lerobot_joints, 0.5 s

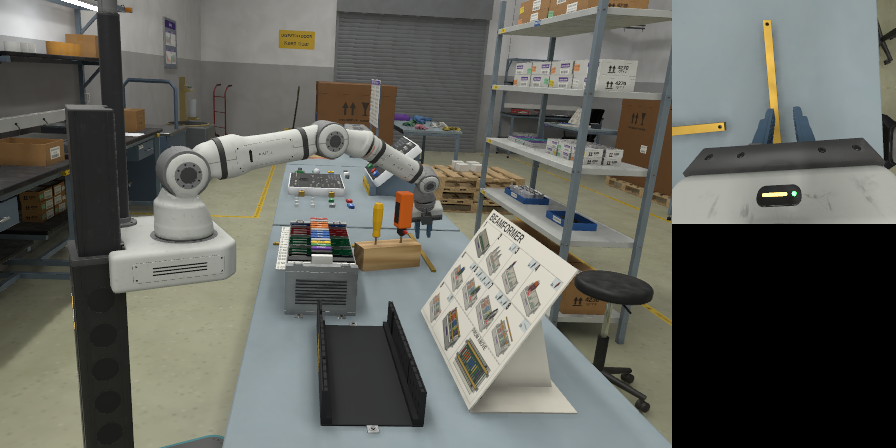R joints 0 74 42 26 49 99, 869 76 51, 29 33 -90, 90 -42 14, 26. Torso joints 594. Base. Camera -250 -1379 549, 46 85 -26, 88 -46 5
{"j1.pos": -0.1, "j2.pos": 73.8, "j3.pos": 42.1, "j4.pos": 25.9, "j5.pos": 49.2, "j6.pos": 98.7, "grip.pos": 24, "t1.pos": 594.2, "forward.pos": 0.0, "left.pos": 0.0, "turn_left.pos": 0.0}

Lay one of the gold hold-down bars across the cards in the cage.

{"j1.pos": -2.3, "j2.pos": 74.6, "j3.pos": 42.8, "j4.pos": 26.3, "j5.pos": 47.5, "j6.pos": 99.6, "grip.pos": 24, "t1.pos": 594.2, "forward.pos": 0.2, "left.pos": 0.0, "turn_left.pos": 0.0}
